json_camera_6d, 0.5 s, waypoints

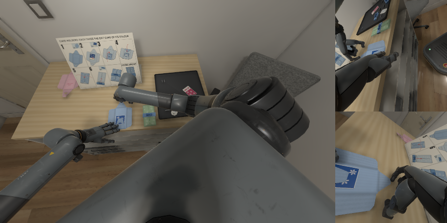R -271 -65 772, 13 49 86, -91 -29 30, 34, tips 17 12 111, 27 81 113, 6 44 75, -13 40 66. L -364 161 654, -23 53 82, -66 53 -53, 48, tips 71 -87 87, 34 -146 93, 6 -157 96, -22 -148 93. Base. Camera 1529, 0 -45 -89
{"right": {"position": [-0.271, -0.065, 0.772], "rotation": [-0.395, 0.821, -0.411, -0.910, -0.288, 0.299], "gripper": 0.034, "thumb": [0.017, 0.012, 0.111], "index": [0.027, 0.081, 0.113], "middle": [0.006, 0.044, 0.075], "ring": [-0.013, 0.040, 0.066]}, "left": {"position": [-0.364, 0.161, 0.654], "rotation": [0.716, 0.661, -0.226, -0.660, 0.533, -0.530], "gripper": 0.048, "thumb": [0.071, -0.087, 0.087], "index": [0.034, -0.146, 0.093], "middle": [0.006, -0.157, 0.096], "ring": [-0.022, -0.148, 0.093]}, "base": [0.000, 0.000, 0.000]}

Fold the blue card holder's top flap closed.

{"right": {"position": [-0.271, -0.064, 0.756], "rotation": [-0.393, 0.821, -0.413, -0.911, -0.286, 0.298], "gripper": 0.034, "thumb": [0.017, 0.011, 0.112], "index": [0.027, 0.080, 0.113], "middle": [0.006, 0.044, 0.074], "ring": [-0.013, 0.040, 0.066]}, "left": {"position": [-0.365, 0.163, 0.656], "rotation": [0.715, 0.659, -0.232, -0.657, 0.521, -0.545], "gripper": 0.046, "thumb": [0.071, -0.087, 0.087], "index": [0.034, -0.146, 0.093], "middle": [0.006, -0.153, 0.102], "ring": [-0.022, -0.147, 0.093]}, "base": [0.000, 0.000, 0.000]}
